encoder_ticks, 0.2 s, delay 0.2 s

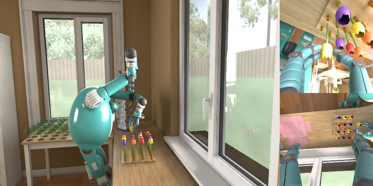R joints 128 9 78 101 55 116 -7, 288 -418 557, 0 0 -100, 0 100 0, 126, tips 0 -75 146, 12 74 147, -12 74 147. L joints 89 19 -74 87 -70 77 21, 297 -131 218, -43 -24 -87, 49 -87 -1, 24, tips 0 22 145, 12 -19 146, -12 -18 146. Torso joints 486. Base. Camera 216 -1606 656, 10 99 -10, 99 -11 -2
3499,2149,2931,3194,2668,3367,1967,126,0,-75,146,12,74,147,-12,74,147,3060,2263,1208,3040,1249,2923,2292,24,0,22,145,12,-19,146,-12,-18,146,486,0,0,2048

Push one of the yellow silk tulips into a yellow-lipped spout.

3499,2149,2930,3195,2668,3367,1968,126,0,-75,146,12,74,147,-12,74,147,3133,2361,1295,3166,1341,2982,2382,9,0,8,140,12,-8,143,-12,-8,142,486,0,0,2048
